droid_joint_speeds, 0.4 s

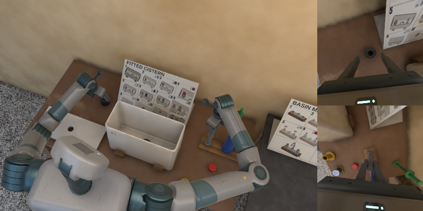R joints 54 57 -54 96 -108 96 -28, 592 -436 179, 0 0 -100, 86 -51 0, 21. L joints 38 21 -32 90 -148 93 14, 709 195 97, 31 -9 -95, -29 -96 0, 83. Torso joints 756. Base. Camera -211 -263 1643, 52 7 -85, 20 -98 4

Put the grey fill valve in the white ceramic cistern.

[0.26, -0.06, 0.02, 0.14, 0.14, 0.30, -0.15, 0.93, 0.00, 0.00, 0.00, 0.00, 0.00, 0.00, 0.00, 0.35, 0.000, 0.000, 0.000, 0.000]
